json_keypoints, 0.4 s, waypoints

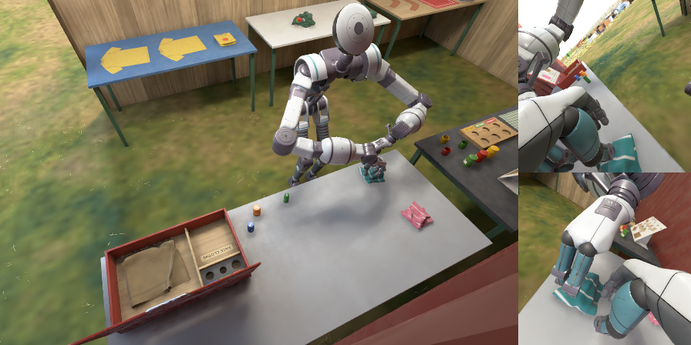R 610 -11 107, -1 -3 -100, 15 99 -3, 40, tips 22 28 153, 30 89 155, 6 88 155. L 523 33 111, 11 -9 -99, 12 99 -8, 40, tips 21 -28 153, 30 -88 155, 6 -88 154. Base. Camera 1281 -1009 1369, -57 24 -78, 38 93 0
{"right": {"points": [610.8, -7.7, 227.0, 605.2, -40.3, 107.9, 614.3, 18.7, 106.3], "thumb": [21.6, 28.3, 153.2], "index": [29.7, 88.5, 154.6], "middle": [5.6, 88.4, 154.7]}, "left": {"points": [510.7, 43.5, 230.3, 527.0, 62.3, 109.2, 519.8, 3.3, 113.7], "thumb": [21.3, -28.1, 152.9], "index": [29.9, -88.0, 154.6], "middle": [5.6, -88.2, 154.4]}, "base": [0.0, 0.0, 0.000]}

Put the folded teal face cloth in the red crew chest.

{"right": {"points": [607.3, 6.5, 159.5, 601.8, -25.7, 40.2, 610.8, 32.9, 38.8], "thumb": [21.5, 27.7, 153.9], "index": [29.7, 87.5, 154.6], "middle": [5.6, 88.3, 154.7]}, "left": {"points": [513.0, 28.0, 160.4, 530.4, 46.6, 39.4, 520.8, -11.9, 43.6], "thumb": [21.2, -28.0, 152.9], "index": [30.0, -88.1, 154.6], "middle": [5.6, -88.1, 154.5]}, "base": [0.0, 0.1, 0.000]}
